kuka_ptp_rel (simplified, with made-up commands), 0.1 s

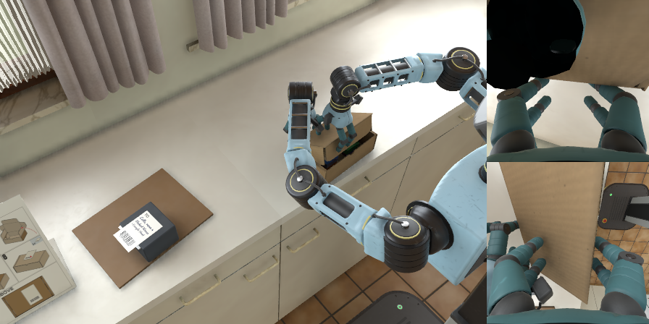R joints 105 6 -98 75 -77 87 64, 497 32 128, 5 1 -100, -100 -5 -5, 70, tips 19 -43 131, 19 43 131, -19 42 131, -19 -44 131. L joints 76 12 -63 59 -111 86 133, 622 44 67, 16 -24 -96, -2 97 -24, 54, tips 19 36 131, 19 -35 131, -19 -35 131, -19 34 131. Torso joints 727. Base. Camera -146 755 1119, 56 -34 -76, -57 -82 -5

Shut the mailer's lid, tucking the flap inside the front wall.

R: PTP_REL {A1 0.05, A2 0.60, A3 -0.27, A4 1.70, A5 -0.74, A6 -0.97, A7 1.10}
R: GRIP(69.1)
R: SET_ring({ring_x 0.0, ring_y 0.9, ring_z 1.0})
L: GRIP(53.0)
